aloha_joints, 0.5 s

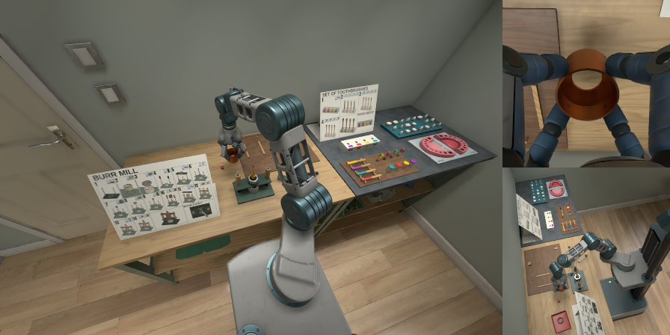R joints 28 -50 29 86 0 65 -25, 611 78 973, 0 0 -100, 69 72 0, 54, tips 0 -36 157, 38 0 157, 0 37 157, -35 0 157. Torso joints 595. Base. Head -15 50. Camera 15 143 1562, 62 -17 -76, -26 -97 0
[0.496, -0.867, 0.499, 1.495, 0.001, 1.142, -0.435, 0.34, 0.000, -0.036, 0.157, 0.038, 0.000, 0.157, 0.000, 0.037, 0.157, -0.035, 0.000, 0.157, 0.595, 0.000, 0.000, 0.000, -0.264, 0.871]

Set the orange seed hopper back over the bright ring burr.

[0.574, -0.946, 0.193, 1.646, 0.002, 1.303, -0.433, 0.24, 0.000, -0.029, 0.155, 0.026, 0.000, 0.154, 0.000, 0.024, 0.153, -0.024, 0.000, 0.154, 0.595, 0.000, 0.000, 0.000, -0.265, 0.870]
